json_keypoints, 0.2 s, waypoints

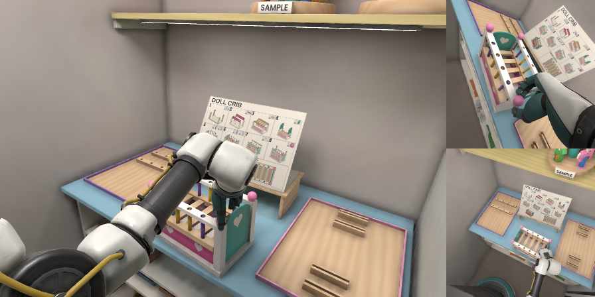R 506 -395 179, 0 -1 -100, 86 50 -1, 31, tips 15 24 125, 24 70 125, 6 70 125, -10 40 66, -22 39 60. Base. Camera 14 -633 601, 83 40 -40, 45 -89 3
{"arm": {"points": [506.1, -394.1, 298.6, 483.8, -407.7, 178.7, 527.6, -382.2, 178.4], "thumb": [14.9, 23.9, 124.6], "index": [23.5, 69.6, 125.3], "middle": [6.4, 69.6, 125.4], "ring": [-9.7, 40.3, 65.7], "little": [-21.6, 39.1, 59.8]}, "base": [0.0, 0.0, 0.000]}

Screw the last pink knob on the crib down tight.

{"arm": {"points": [506.6, -395.1, 298.8, 492.5, -416.8, 178.9, 519.9, -373.9, 178.8], "thumb": [15.1, 24.0, 124.6], "index": [23.5, 69.7, 125.4], "middle": [6.4, 70.0, 125.2], "ring": [-9.7, 40.4, 65.2], "little": [-21.1, 39.1, 59.3]}}
